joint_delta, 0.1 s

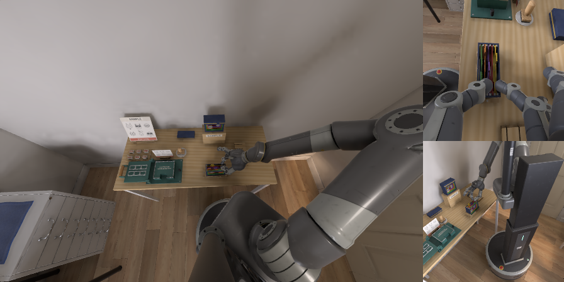R joints 10 53 46 138 -6 6 -14, 255 328 133, -30 48 -82, 78 62 8, 3, tips 0 -14 176, 30 94 176, 0 12 178, -30 95 176. Torso joints 906. Base. Head 40 61. Camera -9 199 937, 37 31 -87, 64 -77 0

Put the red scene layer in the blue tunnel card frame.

R506470530500509528509509t500495500i500519490m500504500r500519490 B500500500
